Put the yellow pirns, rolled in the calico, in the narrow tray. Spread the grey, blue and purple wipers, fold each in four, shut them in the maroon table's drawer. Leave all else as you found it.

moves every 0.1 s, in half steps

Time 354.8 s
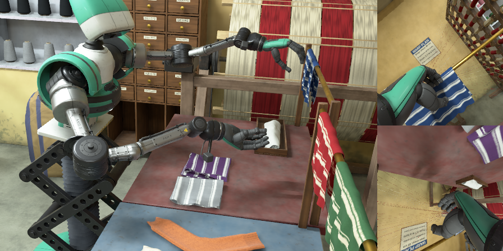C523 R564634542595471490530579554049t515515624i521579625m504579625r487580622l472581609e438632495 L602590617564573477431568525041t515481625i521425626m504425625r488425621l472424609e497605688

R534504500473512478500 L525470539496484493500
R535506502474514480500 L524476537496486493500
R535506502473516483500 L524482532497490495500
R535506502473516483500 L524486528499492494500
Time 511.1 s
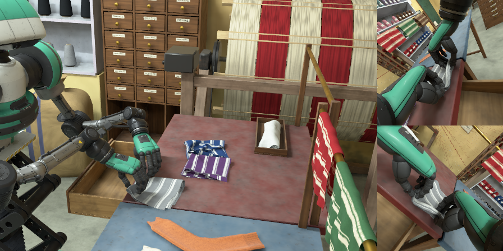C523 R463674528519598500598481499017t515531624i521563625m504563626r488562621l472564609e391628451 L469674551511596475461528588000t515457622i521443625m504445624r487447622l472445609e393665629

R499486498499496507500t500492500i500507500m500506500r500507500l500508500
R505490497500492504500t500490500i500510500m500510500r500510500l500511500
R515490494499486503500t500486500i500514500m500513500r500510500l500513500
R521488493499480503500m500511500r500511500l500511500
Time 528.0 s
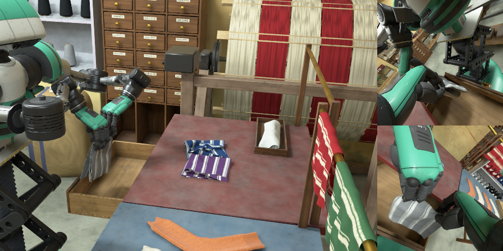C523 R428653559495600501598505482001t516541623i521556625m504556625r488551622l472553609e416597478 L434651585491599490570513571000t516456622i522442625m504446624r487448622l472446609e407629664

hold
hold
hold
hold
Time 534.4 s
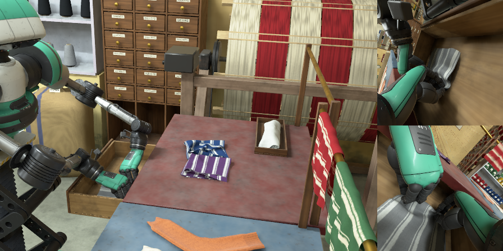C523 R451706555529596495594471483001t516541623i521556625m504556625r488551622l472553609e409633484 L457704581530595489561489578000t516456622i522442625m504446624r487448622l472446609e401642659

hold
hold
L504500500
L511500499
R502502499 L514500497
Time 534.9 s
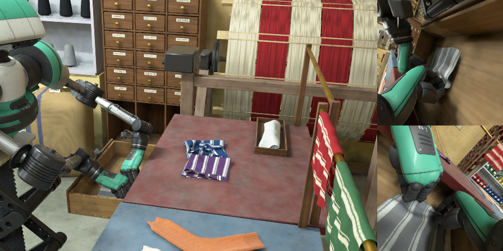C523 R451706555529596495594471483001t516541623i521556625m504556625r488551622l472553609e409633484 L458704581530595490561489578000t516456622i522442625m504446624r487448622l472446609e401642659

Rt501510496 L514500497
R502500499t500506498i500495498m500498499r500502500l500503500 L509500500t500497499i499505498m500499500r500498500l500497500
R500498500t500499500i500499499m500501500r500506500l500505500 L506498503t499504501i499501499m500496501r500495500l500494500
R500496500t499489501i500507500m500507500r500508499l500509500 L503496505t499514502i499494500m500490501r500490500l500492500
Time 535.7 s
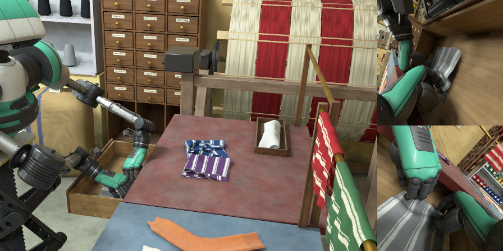C523 R450704556529596494594471482019t515529624i521564625m504564625r488563621l472565609e409633483 L460702582530595489561489578020t515470624i521436625m504436625r487436622l473434609e402642659

R490488503t500499500i500502500m500502500r500504501l501503500 L492488506t500501500i500499500m500499500r500498500l500498500
R488486502t500494500i500507500m500507500r500508500l500508500 L492486506t500506500i500494500m500494500r500494500l500494500
R488482502t500494500i500506500m500506500r500506500l500507500 L490482503t500506500i500494500m500494500r500494500l500494500
R488478502 L488478504
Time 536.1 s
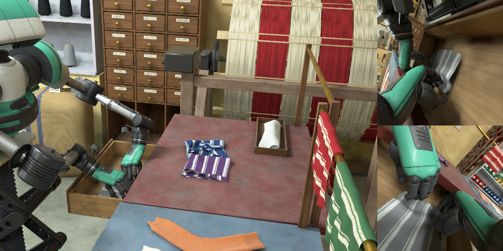C523 R447701556529596495594471482033t515523624i521571625m504571625r488572622l473574609e409633483 L458699583530595490561489578033t515477624i521429625m504429625r487429622l472427609e401640661

R488474502 L488474502l500497500
R488468502e507486496 L488468502
R490466503e508484498 L489466501
R494476501 L495476503
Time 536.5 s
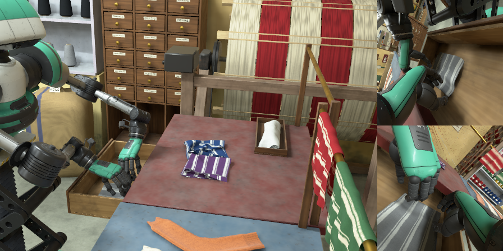C523 R445695557529596495594471483036t514521624i521572625m504572625r488573622l473575609e410630482 L455693583530595490561489578036t515479624i521428625m504427625r487427622l472425609e400638663

hold
R500498500 L500498500
hold
hold
R500492500501498502500t501498500i500502500m500502500r500502500l500502500 L500494500t500502500i500498500m500498500r500498500l500498500
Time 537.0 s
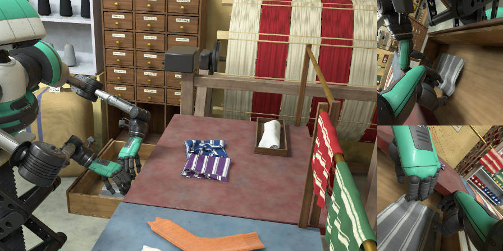C523 R445695556529596494594471482036t514521624i521572625m504572625r488573622l473575609e410630482 L456693583530595490561489578036t515479624i521428625m504427625r487427622l472425609e400637664

R500482500501496502500 L500488500500498500500
R499466498500490504500 L501478502499494503500
R497452499499484507500 L500468504497492504500
R498432501501478511500e505450463 L498454505498490505500
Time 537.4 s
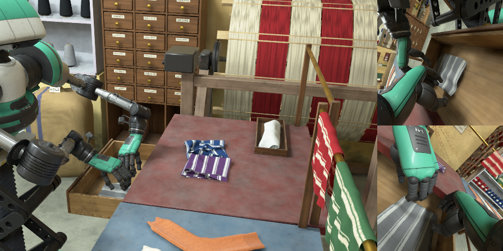C523 R445688556526596496596473489040t515519624i521574625m504574625r488575622l473577609e410626478 L456689584529595490559491580040t514480624i521426625m504426625r487425622l472423609e400636665

R498422501500474513500e504440457 L499446507499488507500
R506424499499470512500e499440455 L504440507498486508500
R511436499497466511500e495446457 L512438505498482508500
R517450498495466507500e493452461 L521440505498480508500
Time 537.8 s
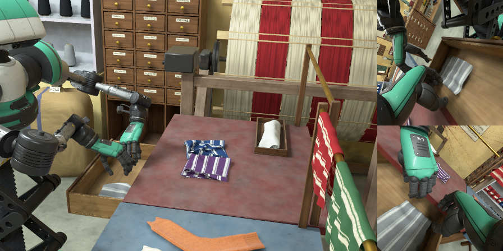C523 R446674557519598500598481509040t515519624i521574625m504574625r488575622l473577609e410614470 L456677585525596491551495586040t514480624i521426625m504426625r487425622l472423609e400632667

R519460497495466507500e491458466 L531448504495478507500
R523468497496466505500e488462470 L544456501494478506500
R526472498496466505500 L549466499496478505500
R526474498496466505500 L555472498496478505500
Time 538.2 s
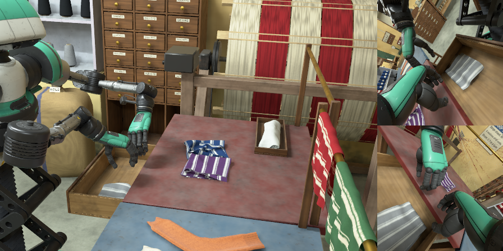C523 R450667556515599500593486533040t515519624i521574625m504574625r488575622l473577609e408606464 L464668586522597491537500593040t514480624i521426625m504426625r487425622l472423609e404631665

R526478498496466505500 L557476497495478503500
R529480498495464503500 L559476496495478503500
R531480499495464503500 L561476495496476502500
R532482501494466501500e500468500 L564478493496476502500
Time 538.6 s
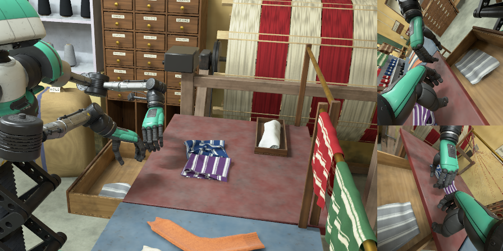C523 R455663556512599500583490555040t515519624i521574625m504574625r488575622l473577609e407601461 L476663585520598491522504597040t514480624i521426625m504426625r487425622l472423609e409632660

R533482503494466501500 L567480489496476500500
R537484505494466501500 L568482487497478499500
R542486507494466501500 L568486484499478498500
R546490509493466499500 L569488481499480498500
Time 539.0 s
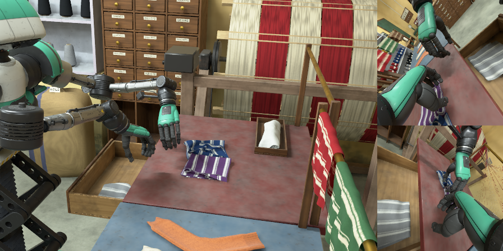C523 R463660557511599498567494574040t515519624i521574625m504574625r488575622l473577609e408596463 L490659582521598493507506600040t514480624i521426625m504426625r487425622l472423609e416632653

R550490514493466499500 L568492479499482498500
R555492518494466497500 L566494479500482496500
R559494521494464497500 L563496478500482496500
R562498523493466495500 L562496476500484496500
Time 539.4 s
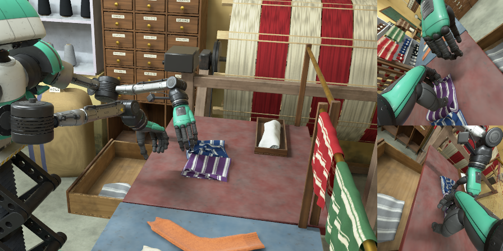C523 R474659560513599496548497588040t515519624i521574625m504574625r488575622l473577609e412596471 L503658578522597495494507600040t514480624i521426625m504426625r487425622l472423609e423631644

R568500525493466495500 L562496476501484497500
R568500525493466495500 L562496476501484497500
R563500525493468495500 L560496477501484497500
R554500521493472495500 L551498482501488497500
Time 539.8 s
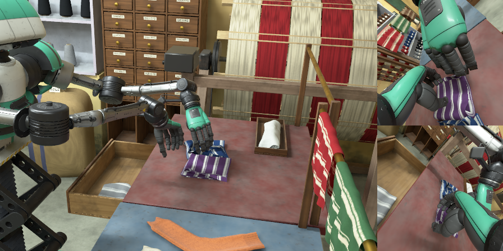C523 R488659565517598494526501597040t515519624i521574625m504574625r488575622l473577609e417602485 L516657573523597497483507598040t514480624i521426625m504426625r487425622l472423609e430628634

R543500518494478494500 L542498485500490496500
R531500511497484495500 L528498489500492496500
R517500507498490496500 L517496493
R508500502 L508498498
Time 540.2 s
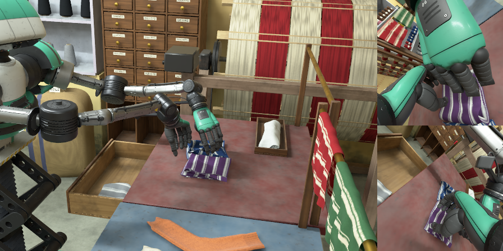C523 R495659568520598494514503599040t515519624i521574625m504574625r488575622l473577609e419605496 L522657571525597499478507597040t514480624i521426625m504426625r487425622l472423609e432626628

hold
R500498500
hold
hold
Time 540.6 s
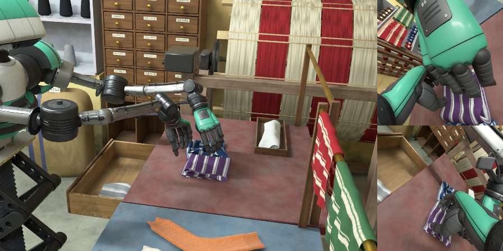C523 R495659568520598494513503599040t515519624i521574625m504574625r488575622l473577609e419605496 L523657571525597499478507597040t514480624i521426625m504426625r487425622l472423609e433626628

hold
hold
B500506500
B501517500
B501530500
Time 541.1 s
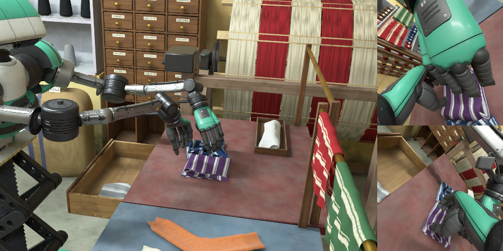C523 R496659571520598494514503599040t515519624i521574625m504574625r488575622l473577609e420605499 L523657574525597499478507597040t514480624i521426625m504426625r487425622l472423609e433626630

B502541501
B502551501
B503558501
B503561500
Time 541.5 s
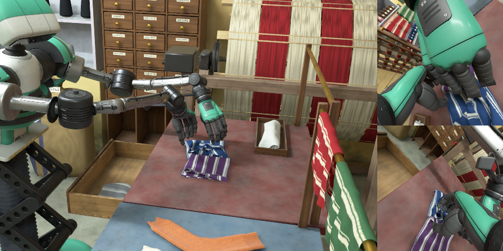C523 R501659593520598494513503599040t515519624i521574625m504574625r488575622l473577609e424605518 L528657596525597499477507597040t514480624i521426625m504426625r487425622l472423609e437626649

B503561500
B502559500
B502554501
B502546501
